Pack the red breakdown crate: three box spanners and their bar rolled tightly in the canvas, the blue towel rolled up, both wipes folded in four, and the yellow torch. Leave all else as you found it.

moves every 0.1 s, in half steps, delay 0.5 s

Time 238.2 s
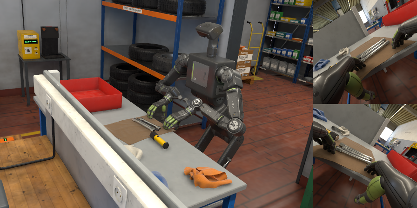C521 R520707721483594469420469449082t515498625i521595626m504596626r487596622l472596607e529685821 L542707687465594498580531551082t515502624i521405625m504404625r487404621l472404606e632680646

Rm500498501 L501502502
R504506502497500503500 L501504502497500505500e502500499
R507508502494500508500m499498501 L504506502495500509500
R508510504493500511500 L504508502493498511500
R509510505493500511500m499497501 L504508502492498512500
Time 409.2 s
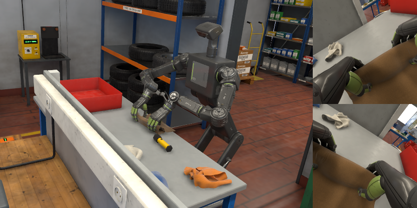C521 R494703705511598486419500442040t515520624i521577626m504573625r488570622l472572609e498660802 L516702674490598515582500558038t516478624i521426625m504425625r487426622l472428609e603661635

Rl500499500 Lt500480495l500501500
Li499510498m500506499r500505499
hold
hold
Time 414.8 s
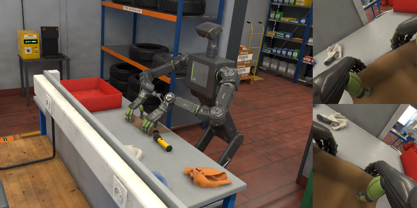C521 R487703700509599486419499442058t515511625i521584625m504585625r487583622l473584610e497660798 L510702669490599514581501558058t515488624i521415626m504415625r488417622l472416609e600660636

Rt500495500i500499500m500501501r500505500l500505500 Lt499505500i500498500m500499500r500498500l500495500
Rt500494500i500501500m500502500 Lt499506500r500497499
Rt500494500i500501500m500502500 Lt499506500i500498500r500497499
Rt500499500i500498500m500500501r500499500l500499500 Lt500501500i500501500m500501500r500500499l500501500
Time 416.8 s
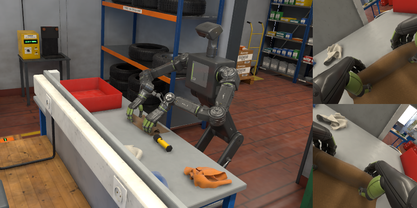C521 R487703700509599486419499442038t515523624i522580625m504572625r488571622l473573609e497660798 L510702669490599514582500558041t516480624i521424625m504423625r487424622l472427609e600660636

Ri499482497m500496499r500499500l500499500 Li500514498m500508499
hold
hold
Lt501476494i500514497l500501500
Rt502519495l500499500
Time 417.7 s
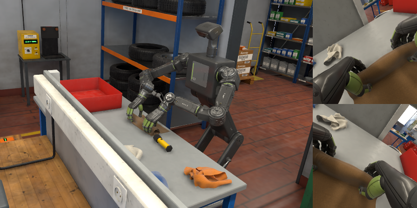C521 R487703700509598485419499442034t515526624i522580625m504570624r488569622l472571609e497659798 L510702669490599514581500558041t516479624i521424626m504423625r487425622l472427609e600660636

hold
R504504502r500499500 L501500502
R504502502 L501498502
R501502502m500497500e496494501 L500496500
R503500503i499482498 L501494502e499494496
R504498502t501518494i499481497l500499500 Lm501508498l500501500
R504500502m500497499r500499500 L504498502t501479494i500514497
R505500503t501515495i499483497m500496499r500498500l500498500 L504498502m500508498l500502500
R504500505 L504496502r500502500
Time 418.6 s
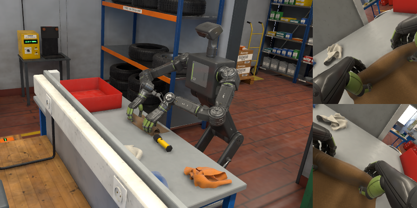C521 R487702700509599486418499442032t516527624i522580625m504570624r488568622l472571609e497659798 L510702669490599514581500558040t516479624i521424626m504423625r487425621l472428609e600660636

R503498503i499485497r500498500l500498500 L503494500
R503496503t501513496i499486497m500496499r500498500l500498500 L503494500i499512498r500502500
R501494502i500487497r500497500l500497500 L503496500t501489497i499507499m500506499l500502500
R501492502t500506499i500491499m500498500 L501494502t500495499i500504500m500504500
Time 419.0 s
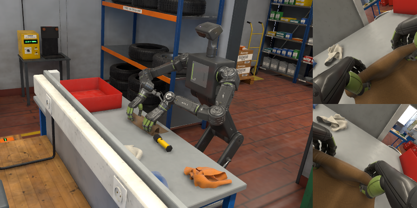C521 R487701700509598485419499442024t516533622i521576625m504569624r488568622l472570609e496658798 L509701669490599514581500558033t516473623i521426625m504425625r487426621l472429609e599659635

R501490502t500507498i500491499m500498500r500498500l500498500 L501490502t500497500i500503500
R500488500t500508497i499491498m500497500r500498500l500498500 L500488500t500496500i500504500m500504500r500501500l500502500
R500486500t500511496i499490497m500496499r500498500l500498500 L500486500t500494499i500505499m500504500
R500484500t501512495i500490497m501496499r500498500l500498500 L500484500t500491498i500506499m500504500r500501500l500503500
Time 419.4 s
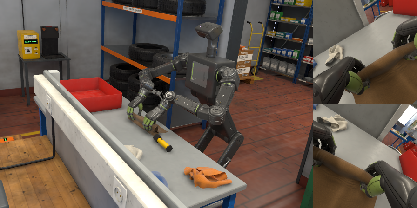C521 R487700700510599486419499442016t517537621i521570625m504567624r488566622l472568609e496658798 L510699669490598514582500558024t516468622i521432624m504427624r487427621l472430609e599658635

R500484500t501513495i500490497 L500484500t500490497i500507498m500504499r500501500
R500486500r500499500 L500486500t501489496i500508498m500504499r500502500l500503500
R502484499l500499500 L500486500t501488496i500509498m500504499
R502484499i499490498m500498500r500499500 L502482499t501487496
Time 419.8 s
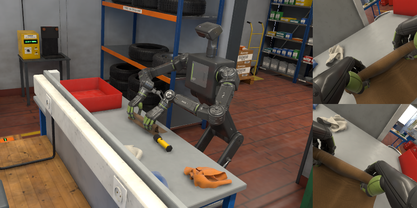C521 R487699700510599486419500442012t517538622i521566625m504564624r488564622l472566609e496657798 L509698669490599514581500558021t516467623i521433625m504430625r487428621l472432609e599658635

R503484500t501512496 L502482499t501487496i500508498m500503499r500502500l501502500
R501484502m500497500r500499500l500499500 L500484500t501487495i499508497m500503499l501502500
R500484500t501513495i500489497r500498500l500498500 L500484500t501486495i499510497m500504499r500502500l501503500
R500486500t501514495i500488497m500496499 L500486500r500502500
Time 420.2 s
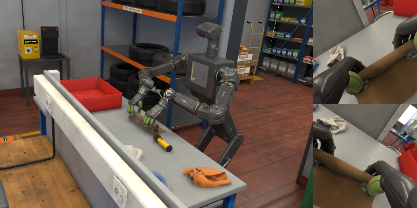C521 R486697700510599486419500442008t516540621i521564624m505562623r488561622l472563609e495656797 L509696668490599514581500558016t516466623i521435625m504434624r487430621l472434609e598657634

Rr500498500 L502490499
Lt502485494i500510497r500502500
Rt501515494i500488496l500499500 Lm500503499r500502500
Rr500499500
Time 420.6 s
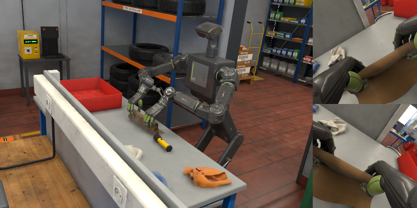C521 R486694700510599486419500442008t516540622i520564625m505561624r488561622l472563609e495655797 L509693668490599514581500558010t516462622i521437625m504437624r487432621l472435610e598656634

R501492502 L501492502r500502500
R501474502 L501472502r500502500l500502499
R500452500 L499452498
R500442500 L497442497r500502499e488470492
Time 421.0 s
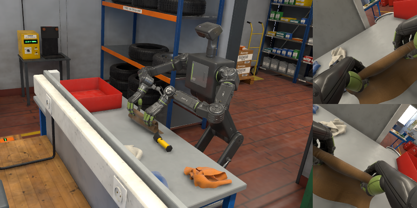C521 R486693699510599486419500442007t516540622i521564625m504560624r488559622l472561609e495654796 L509692668490599514581500558009t516462622i521438624m504438624r487435621l472437610e597655634

R500442500500502500500 L499440498500502500500r500502499
R498442501 L499442498
R498442501e490470490 L497442500
R500442500e490468490 L496442498
R500442500500502500500e491472489 L496442498500502500500
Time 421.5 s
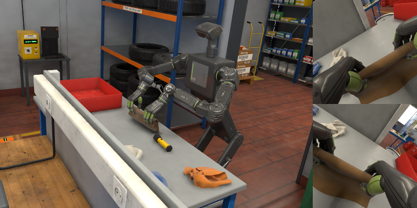C521 R486688699510599486419500442007t516540622i521564625m504560624r488558622l472560609e494653796 L508687668490599514581500558009t516462622i521438624m504438624r487437621l472437609e596653633

R500444500e493474488 L499442498m501503499
R500444500e493474488 L499442498
R500442500e493472488 L499442498
R500442500500500500500 L499442498498502501500
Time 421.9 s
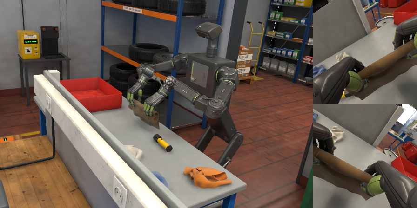C521 R485676699510599486418500443007t516540622i521564625m504560624r488558622l472560609e492647794 L507675667490599514582500557009t516462622i521438624m504438624r487438621l472437609e593647632

R500442500500502500500 L497442500
R500446500 L497448500
R501466502 L500466500
R501486502
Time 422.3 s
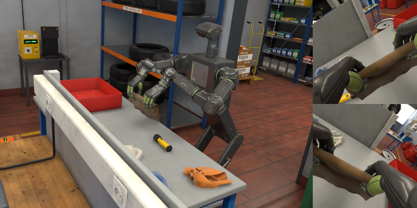C521 R485664699510599486417500444007t516540622i521564625m504560624r488558622l472560609e490641792 L506663667491599514583500556009t516462622i521438624m504438624r487438621l472437609e590641632

L503496500500500500500
hold
hold
hold
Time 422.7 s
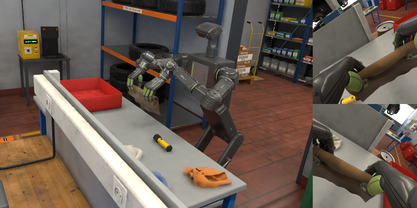C521 R484653698510599486417500445007t516540622i521564625m504560624r488558622l472560609e489635789 L505652666490599514583500556009t516462622i521438624m505438624r487438621l472437609e587635632

hold
hold
hold
hold
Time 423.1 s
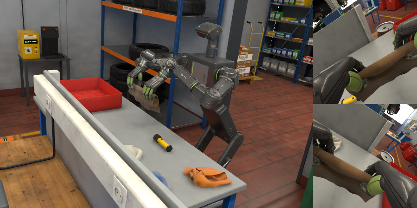C521 R484651698510599486417500445007t516540622i521564625m504560624r488558622l472560609e489634788 L505650666490599514583500555009t516462622i521438624m505438624r487438621l472437609e587635632

B500498500
B501491500
B503483500
L498494507500500500500 B503481500
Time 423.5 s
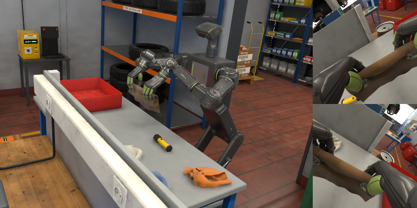C521 R484651698510599486417500445007t516540622i521564625m504560624r488558622l472560609e489634788 L505650666490599514583500555009t516462622i521438624m505438624r487438621l472437609e587635632

B502489500
R503496503 L501496502
B500500500
B500499500
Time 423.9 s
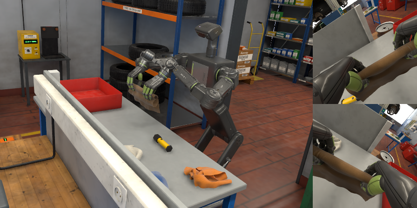C521 R484651699509599486417500445007t516540622i521564625m504560624r488558622l472560609e488634790 L505650667490598514583500555009t516462622i521438624m505438624r487438621l472437609e586635633

hold
Rt501515494m500497499 B500498500
B501496500
B501495500
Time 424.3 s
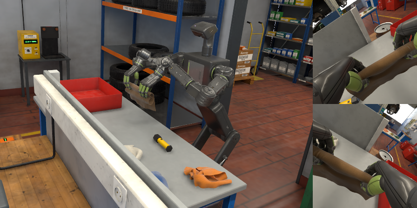C521 R478652705510598485417500445007t516540622i521564625m504560624r488558622l472560609e484634794 L499650673491599514583500555009t516462622i521438624m505438624r487438621l472437609e583635637

B501495500
B501495500
B501495500
B501494500
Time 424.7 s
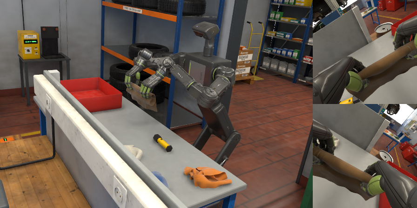C521 R480651703509599486417500445007t516540622i521564625m504560624r488558622l472560609e484634794 L501650671490598515583500555009t516462622i521438624m505438624r487438621l472437609e583635637

B501493500
B501493500
B501492500
B501492500
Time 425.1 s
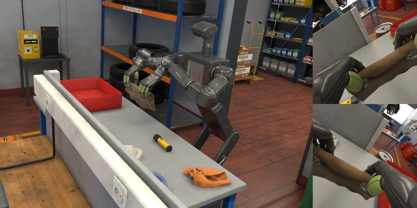C521 R478651705510599486417500445007t516540622i521564625m504560624r488558622l472560609e482634795 L499650673490598515583500555009t516462622i521438624m505438624r487438621l472437609e581635639

B501492500
B501491500
B501491500
B502491500
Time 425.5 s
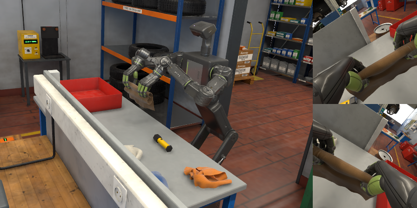C521 R476651707510599486417500445007t516540622i521564625m504560624r488558622l472560609e481634797 L497650675490598515583500555009t516462622i521438624m505438624r487438621l472437609e579635641

B502490500
B502490500
B501490500
B501489500
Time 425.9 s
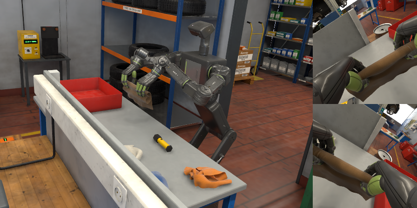C521 R473651710509599486417500445007t516540622i521564625m504560624r488558622l472560609e478634800 L495650678490598515583500555009t516462622i521438624m505438624r487438621l472437609e577635644

B502489500
B502489500
B502490500
B501490500
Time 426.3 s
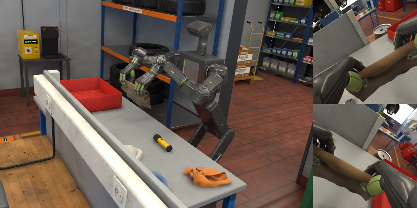C521 R470651713510599486417500445007t516540622i521564625m504560624r488558622l472560609e475634803 L492650681490598515583500555009t516462622i521438624m505438624r487438621l472437609e574635647

B502489500
B502489500
B502489500
B501489499
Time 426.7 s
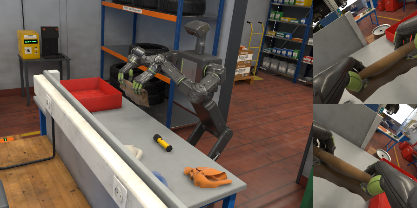C521 R467651717509599486417500445007t516540622i521564625m504560624r488558622l472560609e472634807 L489650685490598515583500555009t516462622i521438624m505438624r487438621l472437609e571635651

B501489500
B501490500
B502490500
B502491500
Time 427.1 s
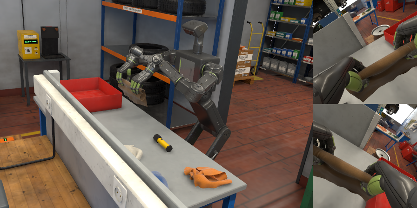C521 R464651720509599486417500445007t516540622i521564625m504560624r488558622l472560609e469634811 L486650688490598515583500555009t516462622i521438624m505438624r487438621l472437609e567635654

B502491500
B501491500
B501491500
B501491500
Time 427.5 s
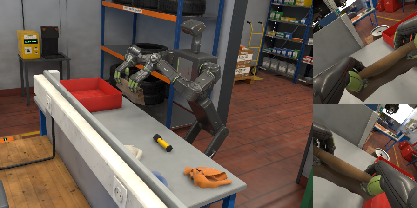C521 R461651724510599486417500445007t516540622i521564625m504560624r488558622l472560609e466634814 L482650692490598514583500555009t516462622i521438624m505438624r487438621l472437609e564635658

B501492500
B501492500
B502493500
B502493500
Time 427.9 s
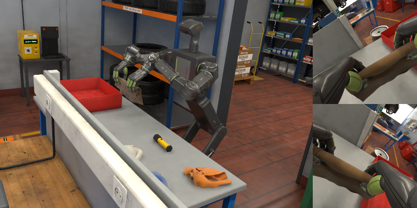C521 R458651727510599486417500445007t516540622i521564625m504560624r488558622l472560609e463634817 L480650695490598515583500555009t516462622i521438624m505438624r487438621l472437609e561635661

B501494500
B500495500
L504494502 B500495500
B501495500
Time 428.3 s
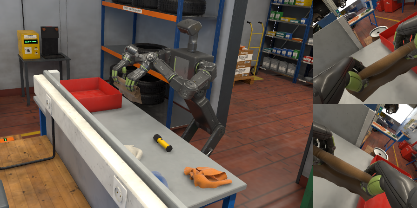C521 R456651730510599486417500445007t516540622i521564625m504560624r488558622l472560609e461634820 L477650698490598515583500555009t516462622i521438624m505438624r487438621l472437609e559635664

B501496500
B501497500
B500497500
hold
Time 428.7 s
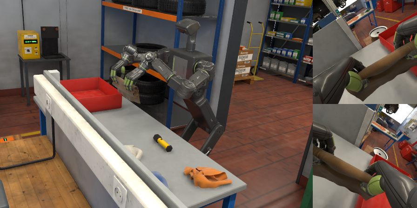C521 R454651732510599486417500445007t516540622i521564625m504560624r488558622l472560609e459634822 L475651700490598515583500555009t516462622i521438624m505438624r487438621l472437609e557635666

B500498500
hold
B501498500
B501493500
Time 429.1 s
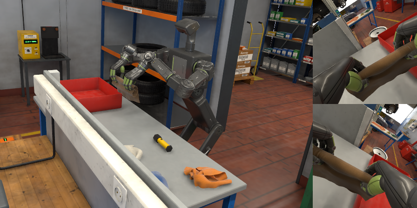C521 R453651734510599486417500445007t516540622i521564625m504560624r488558622l472560609e458634824 L474650701490598515583500555009t516462622i521438624m505438624r487438621l472437609e556635667

B502486500
B503484500
hold
hold
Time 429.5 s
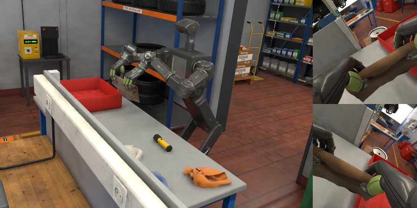C521 R452651734509599486417500445007t516540622i521564625m504560624r488558622l472560609e457634824 L474650702490598515583500555009t516462622i521438624m505438624r487438621l472437609e555635668

B500500500
B500499500
B500498500
B500497500
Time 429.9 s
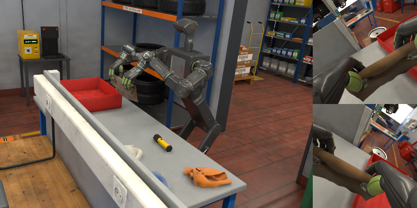C521 R449651737509599486417500445007t516540622i521564625m504560624r488558622l472560609e454634828 L471650705490598515583500555009t516462622i521438624m505438624r487438621l472437609e552635671

B500496500
B501496500
B501495500
B501495500
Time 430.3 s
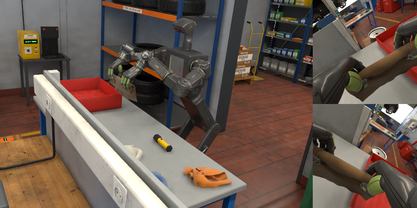C521 R449651738509599486417500445007t516540622i521564625m504560624r488558622l472560609e453634828 L470650706490598515583500555009t516462622i521438624m505438624r487438621l472437609e552635672

B501495500
B501494500
B501493500
B501493500
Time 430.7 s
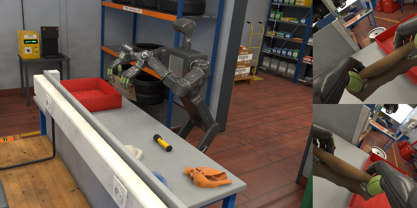C521 R447651740510599486417500445007t516540622i521564625m504560624r488558622l472560609e452634830 L468650708490598514583500555009t516462622i521438624m505438624r487438621l472437609e551635673

B501492500
B501492500
B501492500
B501491500
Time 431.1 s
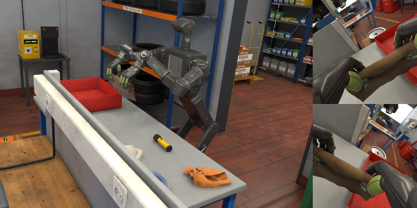C521 R446651741509599486417500445007t516540622i521564625m504560624r488558622l472560609e451634831 L467650709490598515583500555009t516462622i521438624m505438624r487438621l472437609e549635675

B502490500
B502490500
B502490500
B501490500
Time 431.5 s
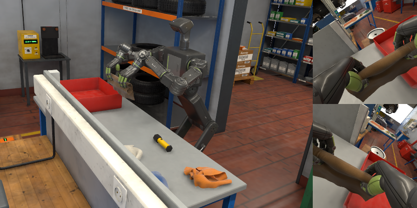C521 R443651744510599486417500445007t516540622i521564625m504560624r488558622l472560609e448634834 L465650712490598515583500555009t516462622i521438624m505438624r487438621l472437609e547635678

B501490500
B502490500
B502490500
B502490500
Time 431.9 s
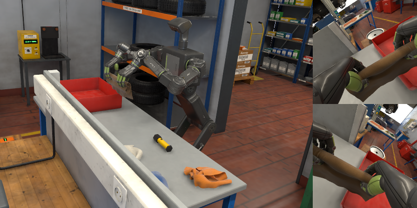C521 R441651747509599486417500445007t516540622i521564625m504560624r488558622l472560609e446634837 L462650715490598515583500555009t516462622i521438624m505438624r487438621l472437609e544635681

B501489500
B501489500
B502489500
B502489500
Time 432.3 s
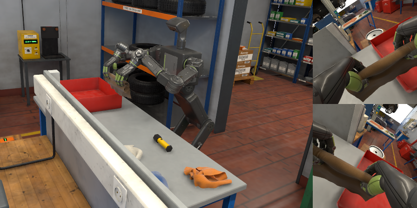C521 R438651751509599486417500445007t516540622i521564625m504560624r488558622l472560609e443634841 L459650718490598515583500555009t516462622i521438624m505438624r487438621l472437609e541635684

B502489500
B502490500
B502490500
B501490500
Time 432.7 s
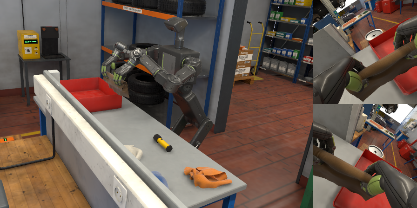C521 R435651753510599486417500445007t516540622i521564625m504560624r488558622l472560609e440634844 L456651721490598515583500555009t516462622i521438624m505438624r487438621l472437609e538635688

B501490500
B501490500
B502490500
B502491500
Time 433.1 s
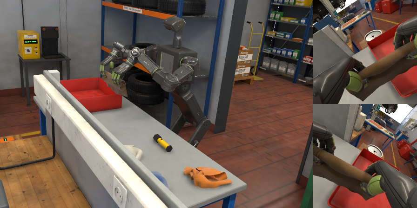C521 R431651758510599486417500445007t516540622i521564625m504560624r488558622l472560609e436634848 L453650725490598515583500555009t516462622i521438624m505438624r487438621l472437609e535635691

B501492500
B501492500
B501492500
B501492500
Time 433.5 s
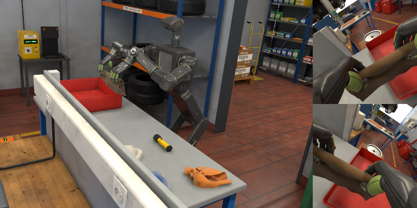C521 R429651761509599486417500445007t516540622i521564625m504560624r488558622l472560609e433634851 L450650729490598515583500555009t516462622i521438624m505438624r487438621l472437609e532635695

B501492500
B501493500
B501494500
B501495500
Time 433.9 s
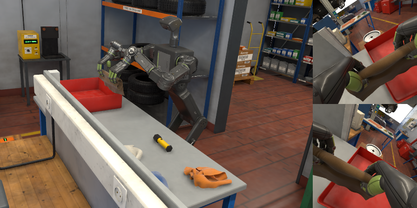C521 R426651764510599486417500445007t516540622i521564625m504560624r488558622l472560609e431634854 L447650732490598515583500555009t516462622i521438624m505438624r487438621l472437609e529635697

B501495500
B501496500
B501496500
B500497500
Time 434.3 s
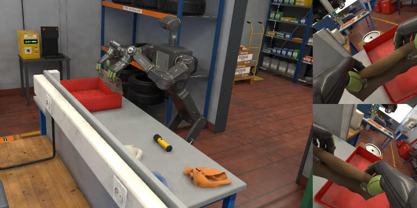C521 R424651767510599486417500445007t516540622i521564625m504560624r488558622l472560609e429634856 L445650734490598515583500555009t516462622i521438624m505438624r487438621l472437609e527635700

B500497500
hold
B500498500
hold
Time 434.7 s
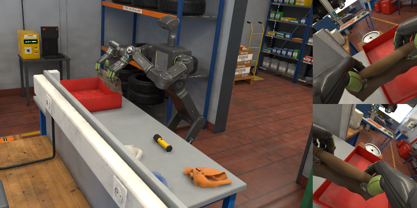C521 R422651768510599486417500445007t516540622i521564625m504560624r488558622l472560609e427634858 L444650736490598515583500555009t516462622i521438624m505438624r487438621l472437609e525635702

B501498500
B502493500
B502488500
B501490500
